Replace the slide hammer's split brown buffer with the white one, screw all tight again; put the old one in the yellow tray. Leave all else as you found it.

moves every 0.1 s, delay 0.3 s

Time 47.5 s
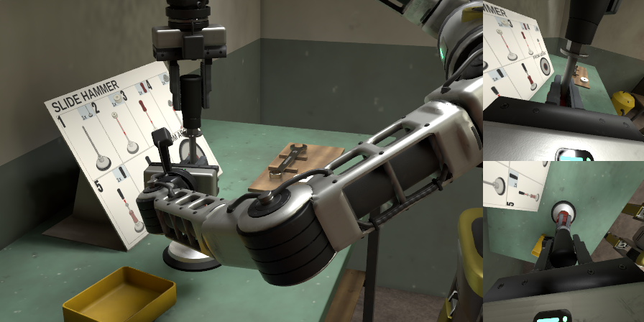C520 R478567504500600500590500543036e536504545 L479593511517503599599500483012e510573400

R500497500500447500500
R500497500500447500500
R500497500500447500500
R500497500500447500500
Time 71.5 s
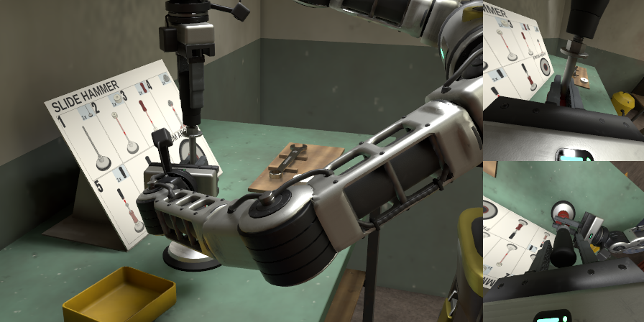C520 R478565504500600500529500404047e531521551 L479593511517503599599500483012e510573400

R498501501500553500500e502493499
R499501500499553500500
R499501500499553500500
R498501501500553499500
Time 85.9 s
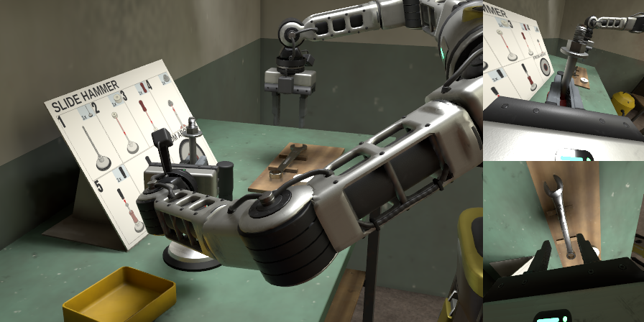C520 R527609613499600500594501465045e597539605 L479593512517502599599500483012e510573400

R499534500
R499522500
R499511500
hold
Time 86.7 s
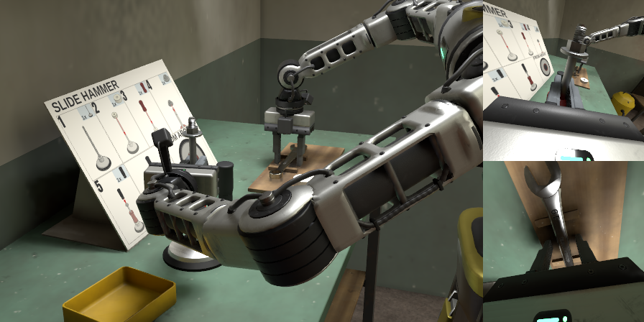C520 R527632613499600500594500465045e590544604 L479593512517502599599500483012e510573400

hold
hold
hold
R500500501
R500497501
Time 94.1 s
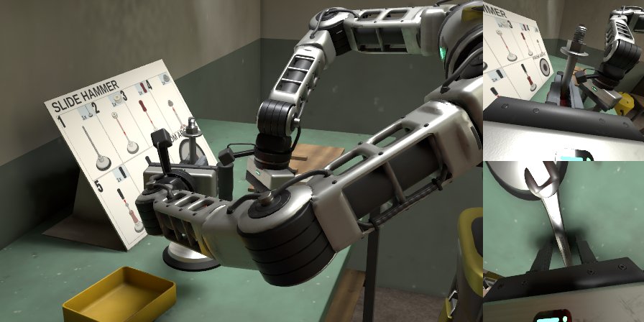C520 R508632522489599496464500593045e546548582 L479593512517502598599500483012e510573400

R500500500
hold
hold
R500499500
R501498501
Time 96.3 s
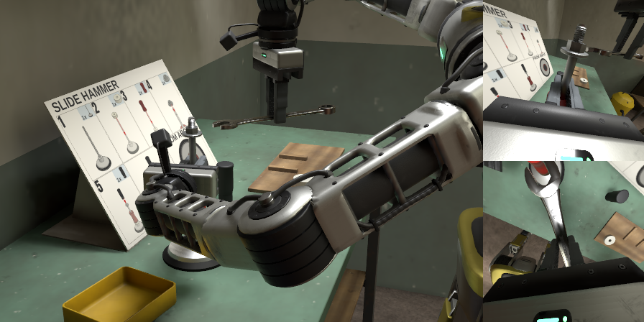C520 R513578522500600500464500593019e551520583 L479593512517502598599500483012e510574400

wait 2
R498500500501500501500 L498502501
R497500499502500501500 L498504501
R496499498502500502500 L498506501499499500500
R495499498502500502500 L498508501
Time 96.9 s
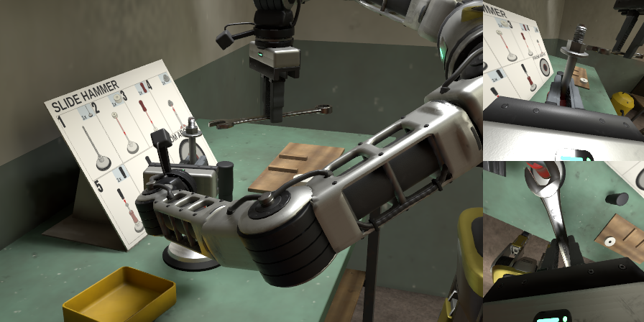C520 R512578522500600500465500593019e551520583 L479593512517502598599500483012e510574400

R494500497502500502500 L498511500
R493500496502500502500 L498514500
R493500496 L498517500498499500500
R494500497 L498519500
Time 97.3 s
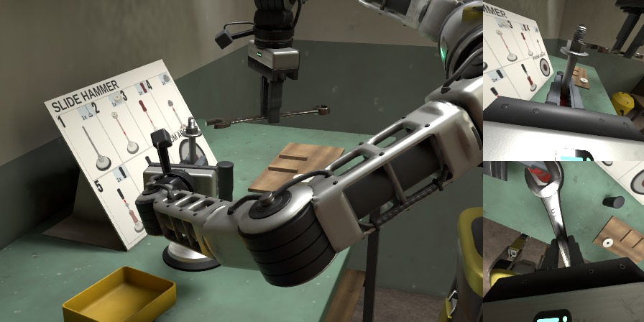C520 R511577520496600504465495593019e549519580 L479593512517502599599500483012e510574401

R495501499 L498520500
R495501500 L498521500
R496501500
hold
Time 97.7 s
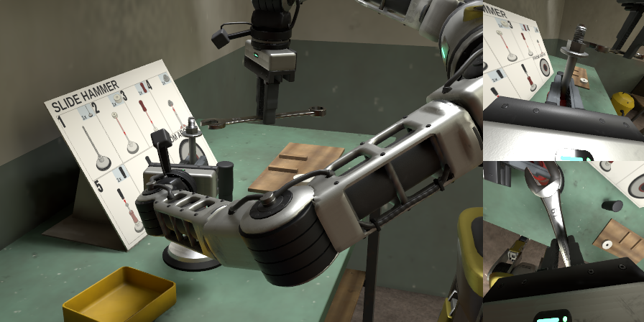C520 R509577519495600505465493593019e547519579 L479593512517502599599500483012e510574401

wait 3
R497500501
R496501502
R496501502
hold
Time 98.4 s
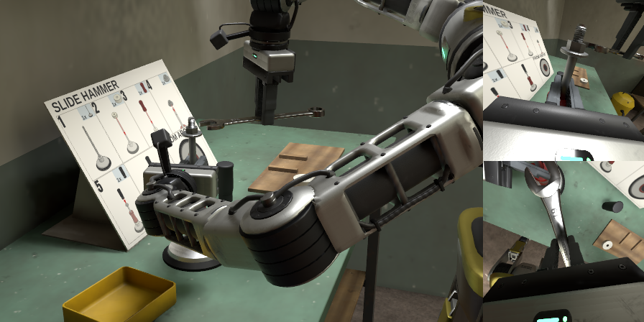C520 R508577519495600505465494593019e547519578 L479593512517502599599500483012e510574401

hold
R494501498500501500500
R492501495
R491501494500501499500
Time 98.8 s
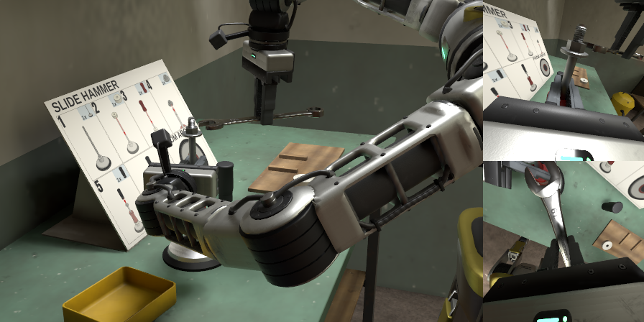C520 R508577519495600505465494593019e547519578 L479593512517502599599500483012e510574401

R492501495
R494501498499501500500
hold
hold
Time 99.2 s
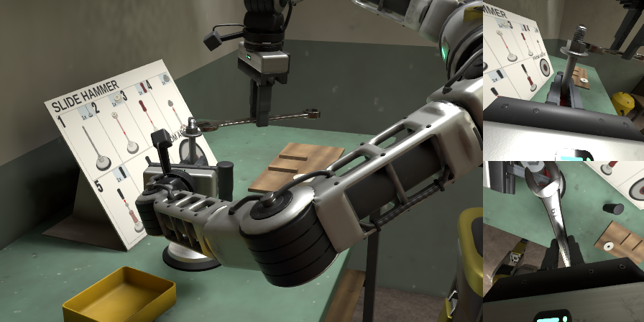C520 R506578516496600506466493594019e544519575 L479593512517502599599500483012e510574401

hold
R495502498
R492503497
R492503498500498500500
R493502500500497500500
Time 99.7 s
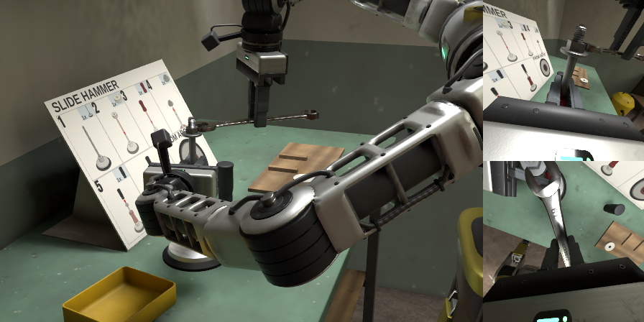C520 R505578516495600505467494594019e544519575 L479593512517502599599500483012e510574401

R494502500500497500500
R493501500500497500500
R493501500500497499500
R494501501500497499500
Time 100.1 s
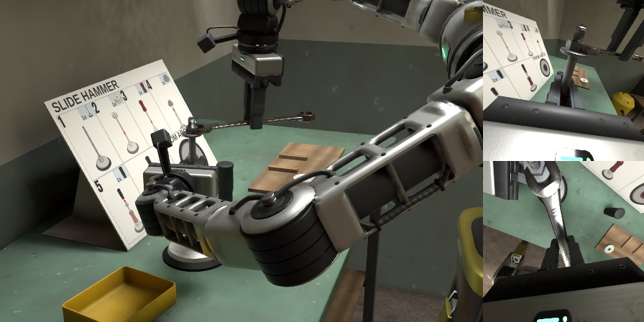C520 R503578515495600505465494593019e543520574 L479593512517502599599500483012e510574401

R495501502500497500500
R495501502500497500500
R495501502500497500500
R495501501500497500500
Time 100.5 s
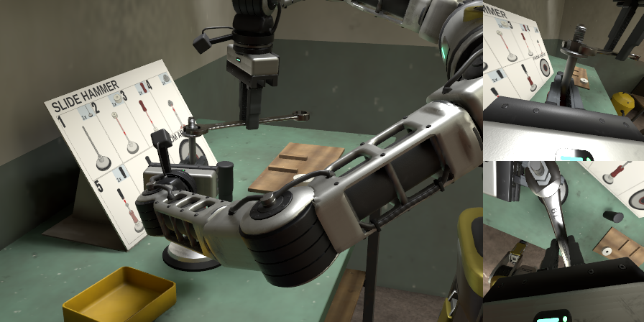C520 R502578515495600505461494592019e543520574 L479593512517502599599500483012e510574401

hold
hold
R495501503500496500500
R494501505500493500500
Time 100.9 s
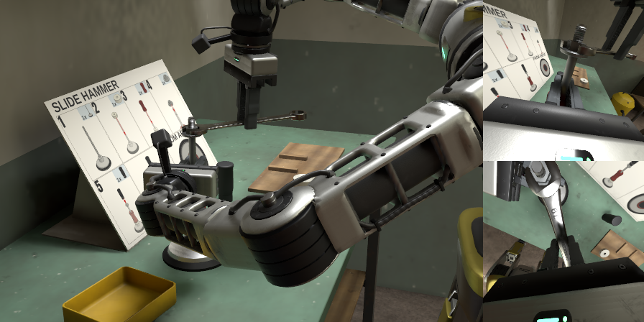C520 R501578516495600505458494591019e542520574 L479593512517502599599500483012e510574401

R492501508500489500500
R489501511500486500500
R488501512500485500500
R488501511500485500500
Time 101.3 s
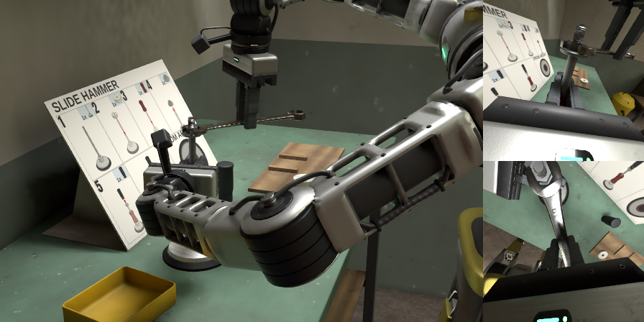C520 R500578517495600504454494588019e543521574 L479593512517501599599500483012e510574401

R487501510501485501500e502499502
R487501510501484501500
R486501509500484501500
R486501508500485501500
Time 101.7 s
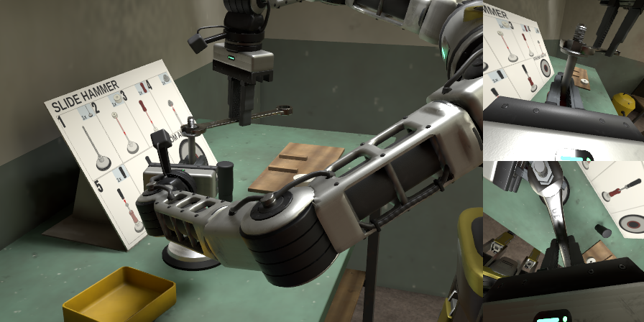C520 R497578522495600503435494576020e544522577 L479593512516501599599500484012e510574401

R486501507500485501500
R486501506500486501500
R488501504500489500500
R491501502500492500500
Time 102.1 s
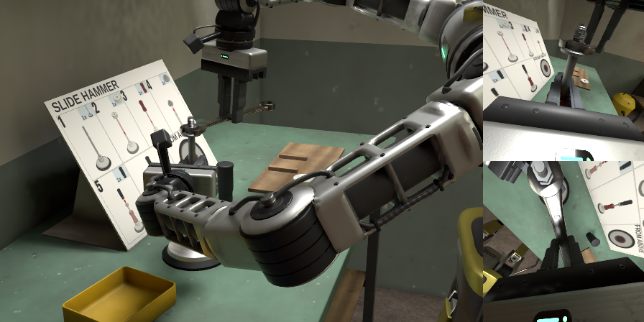C520 R493578526494600502420494560019e544523577 L479593512516501599599500484012e510574401

R494501500
R497501501500498500500
hold
R498501500
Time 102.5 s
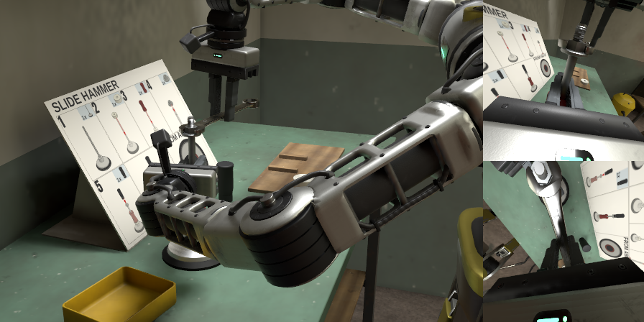C520 R490578527494600501414494550019e544524577 L479593512516501599599500483012e510574401

R498501500500500500500
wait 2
R499501500
R500500502500501500500
R501500506
R502499512
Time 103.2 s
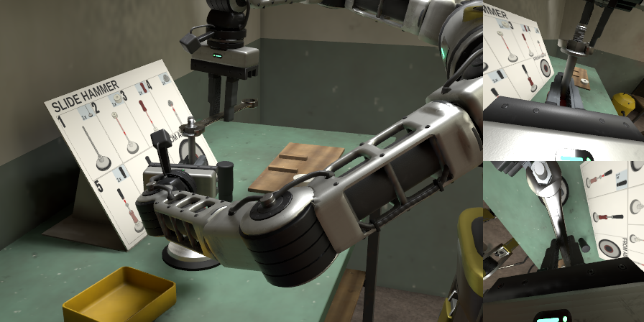C520 R490578527493600501414493550019e544524577 L479593512517501599599500483012e510574401

R503499517
R505500523500501499500
R506501530500502499500
R508503536500508500500
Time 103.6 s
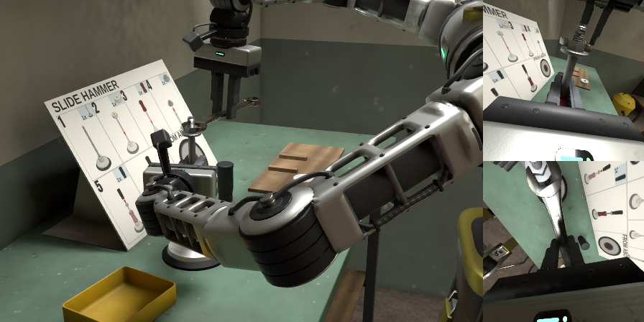C520 R491578530493600501414493551019e546524579 L479593512517501599599500483012e510574401

R511508539500519500500 L500520498
R513513540500531499500 L500518498
R515518540500540499500e526504518 L500517498
R516520539500546500500 L500515498
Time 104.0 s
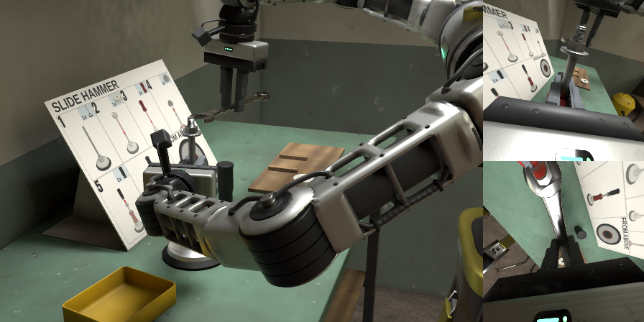C520 R495579544493600502420493559019e553525587 L479593512517501599599500483012e510574401

R516519539500548500500 L500514498
R517520539500548499500
R517520539500548500500
R517521539500549500500
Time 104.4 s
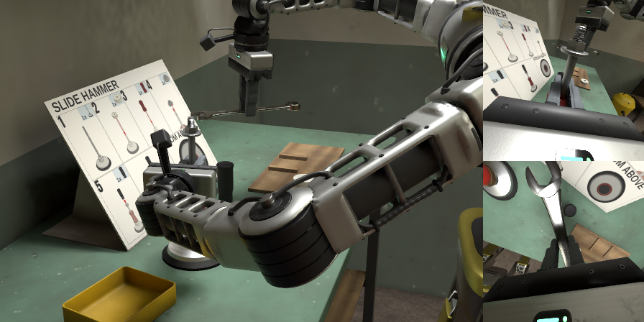C520 R504587564496600505480494598019e568529597 L479593512517501599599500483012e510574401

R517521539500549500500e522506508
R517520539500548500500
R517519538500548500500
R518520539500548499500
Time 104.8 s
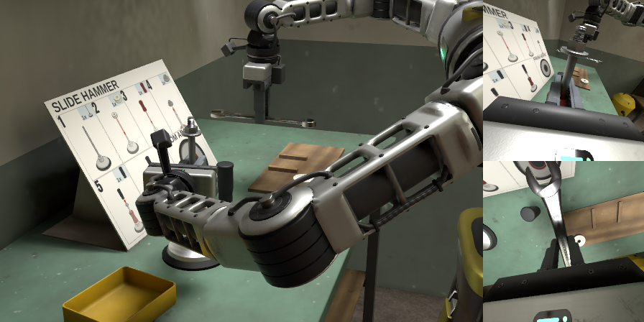C520 R511595579500600506544494590019e576533601 L479593512517501599599500483012e510574401

R517520539500548499500
R516521538500548500500
R516521536501546500500
R514525530501538500500
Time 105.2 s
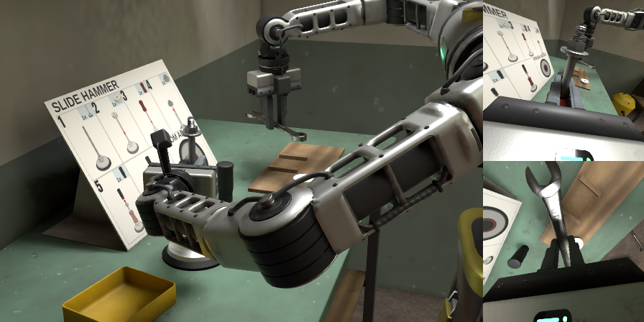C520 R520605598505600503596494527019e587537604 L479593512516501599599500483012e510574401

R509530521500527500500e501505501
R505533513500516500500e496504500
R501534505
R499530501
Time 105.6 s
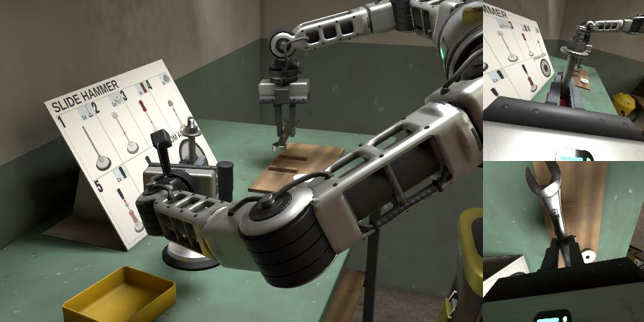C520 R526617612506600500595494470019e591541604 L479593512516501599599500484012e510574401

R499522499
R499514500500500500500
R499508500
hold
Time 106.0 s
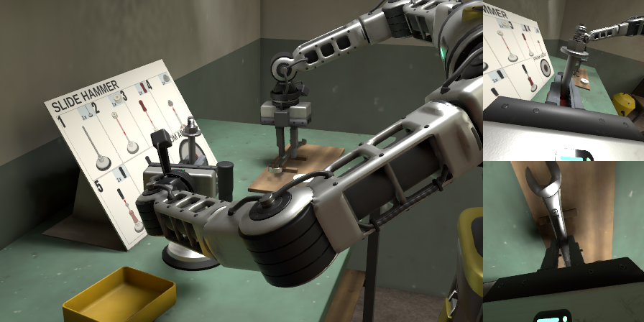C520 R527630613506600500593494465019e588544604 L479593512516501599599500484012e510574401

R499503500
hold
hold
R499503500500500500526
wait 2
R499501500
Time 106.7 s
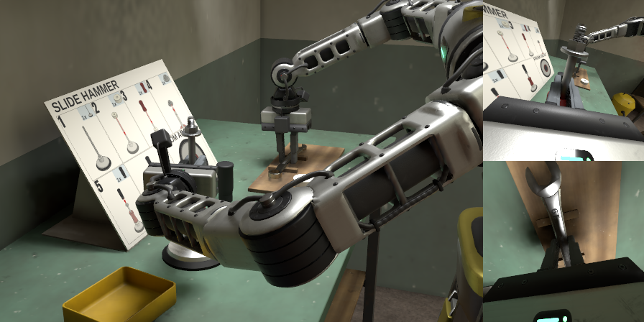C520 R527631613506600500593494465019e587544604 L479593512516501599599500484012e510574401

R499500500
R499499500
R499493500
R499484500
R498473499
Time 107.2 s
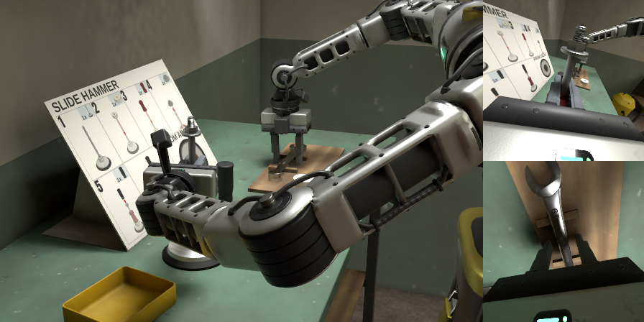C520 R527632613506600500593494465045e587544604 L479593512516501599599500484012e510574401

R497464496500500501500
R493459488500500502500
R489460477500499502500
R483465467500499502500
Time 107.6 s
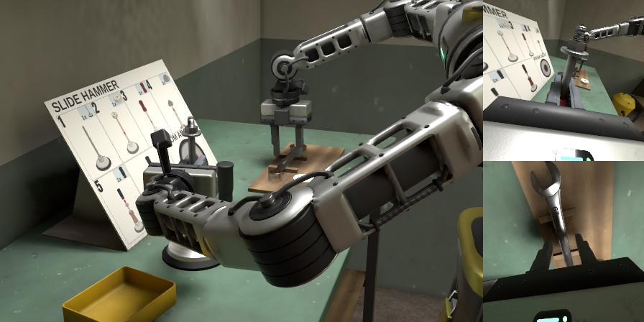C520 R527624613506600500593495465045e589542604 L479593512516501599599500484012e510574401

R479470459499499503500e489489498
R477474453499499502500
R477475451500499500500
R476474451500498500500
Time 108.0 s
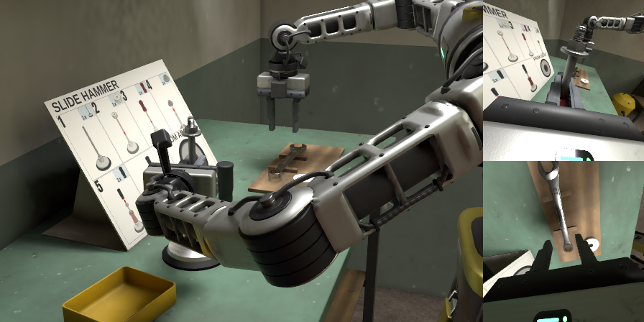C520 R521605601501600500594499466045e590537604 L479593512516501599599500484012e510574401

R476474451
R476475452499499500500
R476474451499498500500e464483483
R476474451e463481479
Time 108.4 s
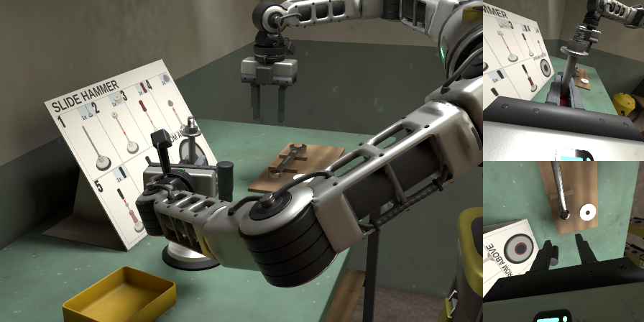C520 R511593579500600501595501468045e577532601 L479593512516501599599500484012e510574401

R476474452500499499500
R476475452
R476475452499498500500
R476474451
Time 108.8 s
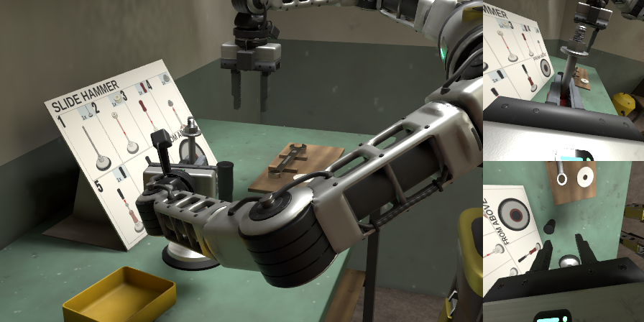C520 R501581557500600500595500470045e561525592 L479593512516501599599500484012e510574401

R476474451500499500500
R477477451500499500500
R477481451
R478486452500499500500
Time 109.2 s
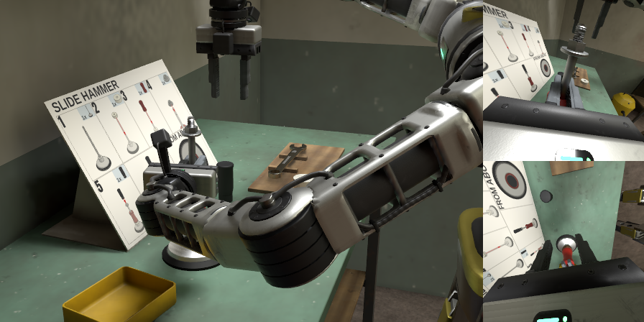C520 R492571538500600500596500471045e549520581 L479593512516501599599500484012e510574401

R481492455
R485498464
R489502476499500501500
R493502487
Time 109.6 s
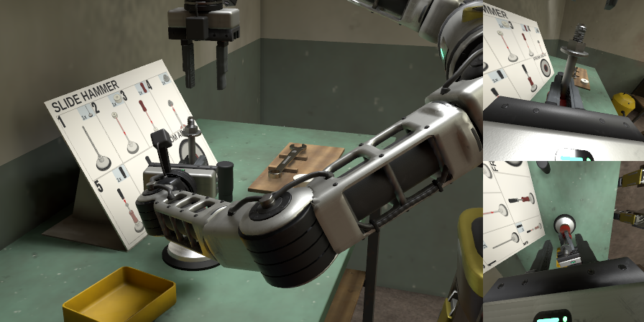C520 R482562516501600500596500473045e537515562 L479593512516501599599500484012e510574401

R497501495
hold
hold
hold
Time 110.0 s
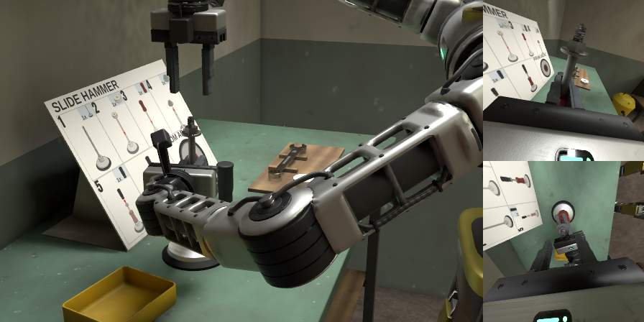C520 R478561504500600500596500473045e532515550 L479593512516501599599500484012e510574401

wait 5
R499501500
hold
R499501500
hold
hold
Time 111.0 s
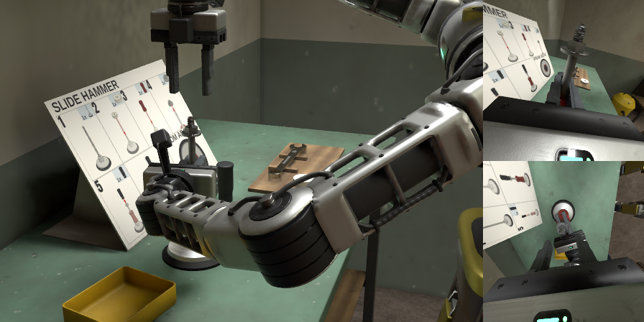C520 R478561504500600500596500473045e533515550 L479593512516501599599500484012e510574401

R498509500500502500489
R498518500500505500500
R498525501500507499500
R498529501500507500500
R498526501500506500500
R498520501
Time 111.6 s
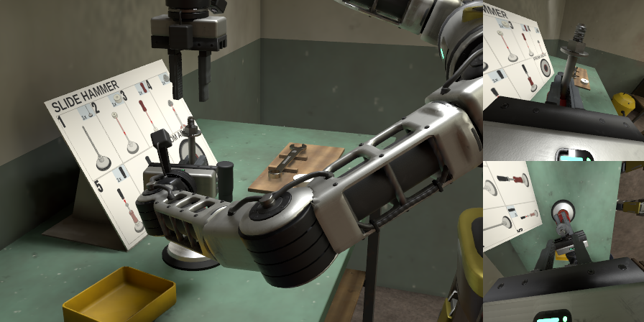C520 R478565504500600500595500469034e532517551 L479593512516501599599500484012e510574401

R498513501500501500500
R499508500
hold
hold
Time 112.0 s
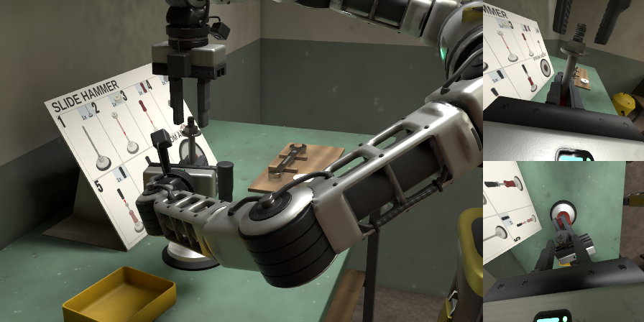C520 R478575504500600500592500462034e531521553 L479593512516501599599500484012e510574401

hold
R499501501500500500474
hold
hold
hold
